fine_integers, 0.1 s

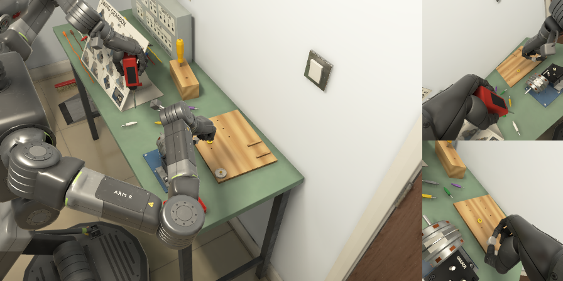R 479 -119 117, 0 0 -100, 94 34 0, 7, tips 18 31 107, 18 61 108, 6 45 65, -10 42 58, -22 41 53. L 369 109 285, 0 0 -100, -98 19 0, 35, tips 6 -20 123, 21 -69 125, 5 -71 126, -13 -71 122, -27 -67 109. Base. Camera 77 -841 992, 37 59 -72, 86 -51 3
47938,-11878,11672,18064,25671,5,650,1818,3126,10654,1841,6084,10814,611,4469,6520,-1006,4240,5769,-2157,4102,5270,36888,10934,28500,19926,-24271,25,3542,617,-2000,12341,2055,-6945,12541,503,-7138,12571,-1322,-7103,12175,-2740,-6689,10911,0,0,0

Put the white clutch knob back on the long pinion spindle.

43437,-11394,11553,18090,25729,-93,0,1817,3534,10419,1935,5461,10533,612,4484,6397,-1006,4327,5610,-2133,4146,5179,36921,10941,28627,19937,-24277,28,2015,1478,-5809,11020,1975,-4886,11850,494,-5925,12168,-1178,-6527,11989,-2732,-6677,10909,-3,12,1
